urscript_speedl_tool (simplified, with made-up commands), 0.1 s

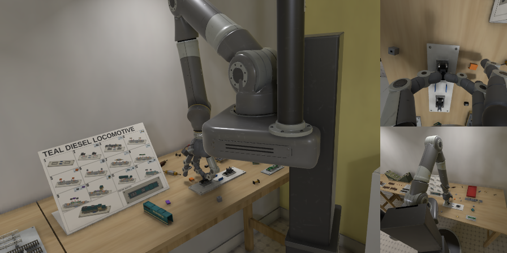R 9 553 1109, 0 100 1, -62 -1 78, 5, tips 0 -16 158, 30 94 176, 0 11 160, -30 94 176. Base. Camera 596, -3 29 96, 100 9 0

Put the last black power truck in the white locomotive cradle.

speedl(in_tool([0.002, 0.005, -0.002, 0.02, -0.02, -0.05]), a=5)
rq_move(255)
set_thumb([0.000, 0.000, 0.000])
set_index([0.000, 0.000, 0.000])
set_middle([0.000, 0.000, 0.000])
set_ring([0.000, 0.000, 0.000])
set_base([0.000, 0.000, 0.00])
